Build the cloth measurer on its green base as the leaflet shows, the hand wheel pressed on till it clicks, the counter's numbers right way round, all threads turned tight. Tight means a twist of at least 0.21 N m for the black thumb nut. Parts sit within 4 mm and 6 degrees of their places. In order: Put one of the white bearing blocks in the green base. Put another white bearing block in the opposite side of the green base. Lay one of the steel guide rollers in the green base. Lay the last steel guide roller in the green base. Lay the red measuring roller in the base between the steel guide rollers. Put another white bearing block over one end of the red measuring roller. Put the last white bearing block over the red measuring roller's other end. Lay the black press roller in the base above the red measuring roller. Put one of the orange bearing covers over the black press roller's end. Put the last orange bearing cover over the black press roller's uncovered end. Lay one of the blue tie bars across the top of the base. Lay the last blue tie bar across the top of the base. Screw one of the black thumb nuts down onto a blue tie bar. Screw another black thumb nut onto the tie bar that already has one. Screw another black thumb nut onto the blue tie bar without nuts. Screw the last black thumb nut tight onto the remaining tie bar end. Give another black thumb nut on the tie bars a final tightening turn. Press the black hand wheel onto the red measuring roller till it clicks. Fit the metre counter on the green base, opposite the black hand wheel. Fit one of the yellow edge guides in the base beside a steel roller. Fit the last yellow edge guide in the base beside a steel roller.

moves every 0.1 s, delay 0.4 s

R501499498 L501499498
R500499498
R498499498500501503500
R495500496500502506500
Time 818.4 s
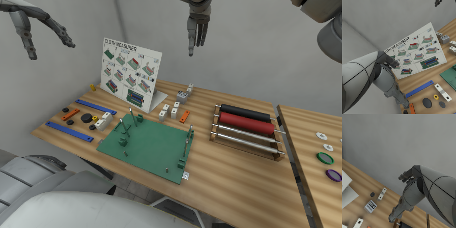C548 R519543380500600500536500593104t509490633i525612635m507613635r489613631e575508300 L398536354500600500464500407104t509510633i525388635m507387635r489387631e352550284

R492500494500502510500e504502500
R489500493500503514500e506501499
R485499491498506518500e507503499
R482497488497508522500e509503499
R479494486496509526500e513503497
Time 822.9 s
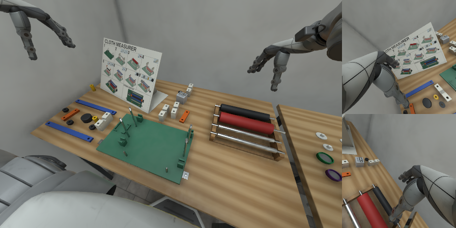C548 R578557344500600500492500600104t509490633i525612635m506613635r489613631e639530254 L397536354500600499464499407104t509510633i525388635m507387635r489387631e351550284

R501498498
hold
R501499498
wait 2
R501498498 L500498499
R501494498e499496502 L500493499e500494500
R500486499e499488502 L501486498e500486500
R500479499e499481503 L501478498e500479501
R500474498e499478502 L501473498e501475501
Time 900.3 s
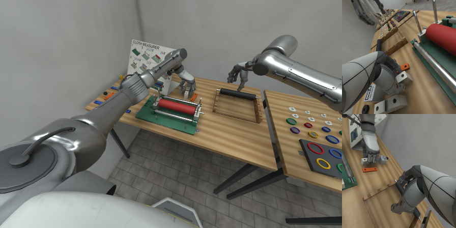C548 R581589382500600500484500599064t512511634i525591636m507591636r489592631e625553278 L523624412500600500404500528026t515471634i525428635m506430635r488430631e456573347

Li500505500m500499499r500499500
Lt501492498i500503499m500503499r500502499
Lt503476493i499508497m500508498r500503499
Lt504464487i498515494m500511497r500505498
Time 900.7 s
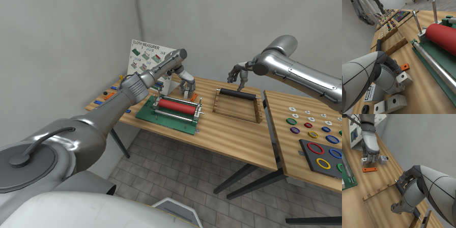C548 R581589382500600501484500599064t512511634i525591636m507591636r489592631e625553278 L523624412500600500404500528022t515471634i525432635m506433636r488435632e456573347

Lt504463485i497518492m500511495r500505498
Lt504464485i497519492m499512495
Lt504465485
Lt504465485
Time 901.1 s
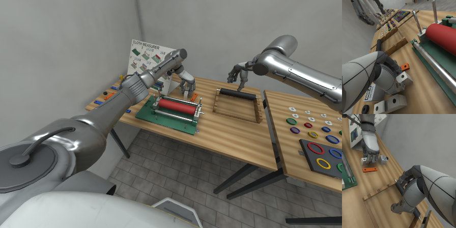C548 R581589382500600500484500599064t512511634i525591636m507591636r489592631e625553278 L523624412500600500404500528019t515468634i525433635m507434635r488435631e456573347

Lt504465485m500512495
L499496498t504465485
L499484498t504465485
L500470496t504465485
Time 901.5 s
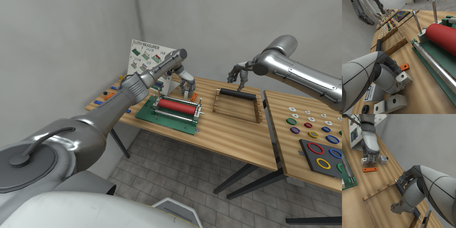C548 R581589382500600500484500599064t512511634i525591636m507591636r489592631e625553278 L523625412500600500404500528018t516468634i524433635m506434635r488435631e456574347

L501459490t503465485
L502456483500501500500t503465485e489488504
L503463471500503500500t503465485e482496502
L506473459499504500500t503465485e480504500
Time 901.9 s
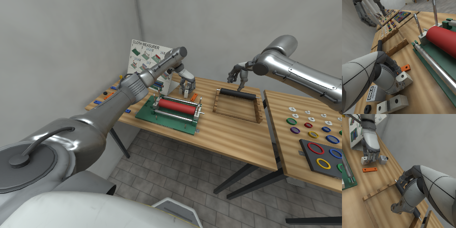C548 R581589382500600500484500599064t512511634i525591636m507591636r489592631e625553278 L523618412500600500404500528018t516468634i524433635m506434635r488435631e454571348

L507478454499503500500t503465486i499519493
L508478454499503500500t503465486
L507478454499504499500t503465485
L508479453499504499500t503465485i497518493
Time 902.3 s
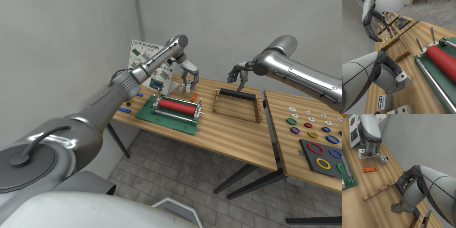C548 R581589382500600500484500599064t512511634i525591636m507591636r489592631e625553278 L525603401500600501405500532018t516468634i524433635m506434635r488435631e444571349

L508479454499504500500t503465485
L508479454499504500500t503465485m500513494
L508479455499503500500t503465485
L507482459499503500500t503465485
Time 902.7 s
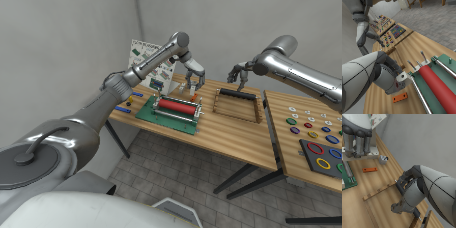C548 R581589382500600500484500599064t512511634i525591636m507591636r489592631e625553278 L528594381500600501407500536018t516468634i525434635m506434635r488435631e437574348

L505492470t503465485
L503502482499502500500t503465485
L501504492t503465485
Lt503465485
